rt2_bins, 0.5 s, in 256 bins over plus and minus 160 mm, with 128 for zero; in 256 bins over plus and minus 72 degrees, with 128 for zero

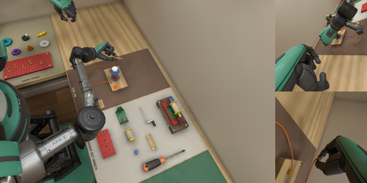R 539 207 68, 74 -38 -56, 45 89 -1, 0, tips 16 39 124, 16 59 125, 7 45 63, -10 43 56, -22 42 51. L 395 432 170, 14 -22 -97, -57 78 -26, 14, tips 18 -27 106, 17 -67 107, 6 -44 74, -10 -40 66, -22 -40 59. Base. Camera 331 -373 785, 27 42 -87, 89 -45 6

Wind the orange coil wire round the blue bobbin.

0 46 92 133 121 114 128 255 128 128 128 128 128 128 128 128 128 128 128 128 128 128 128 128 128 128 128 128 128 218 128 128 128 128 128 128 128 128 128 128 128 128 128 128 128 128 128 128
